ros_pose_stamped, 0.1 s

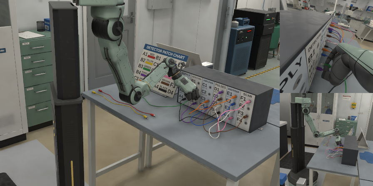R 645 168 85, 38 11 -92, 29 -96 0, 0, tips 22 41 129, 25 67 131, 9 54 75, -13 52 67. Base. Camera -266 -1411 831, 32 87 -37, 95 -32 4
pose: {position: {x: 0.6448, y: 0.1680, z: 0.0849}, orientation: {x: -0.969, y: -0.143, z: -0.198, w: 0.028}}
gripper: {position: 0.0004}
thumb: {thumb_x: 0.0220, thumb_y: 0.0407, thumb_z: 0.1286}
index: {index_x: 0.0245, index_y: 0.0668, index_z: 0.1309}
middle: {middle_x: 0.0085, middle_y: 0.0536, middle_z: 0.0752}
ring: {ring_x: -0.0135, ring_y: 0.0522, ring_z: 0.0675}
base: {forward: 0.0000, left: 0.0000, turn_left: 0.000}

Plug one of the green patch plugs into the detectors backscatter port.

pose: {position: {x: 0.6447, y: 0.1681, z: 0.0850}, orientation: {x: -0.969, y: -0.144, z: -0.198, w: 0.028}}
gripper: {position: 0.0000}
thumb: {thumb_x: 0.0218, thumb_y: 0.0486, thumb_z: 0.1247}
index: {index_x: 0.0257, index_y: 0.0592, index_z: 0.1270}
middle: {middle_x: 0.0085, middle_y: 0.0535, middle_z: 0.0758}
ring: {ring_x: -0.0135, ring_y: 0.0514, ring_z: 0.0678}
base: {forward: 0.0003, left: 0.0000, turn_left: 0.000}
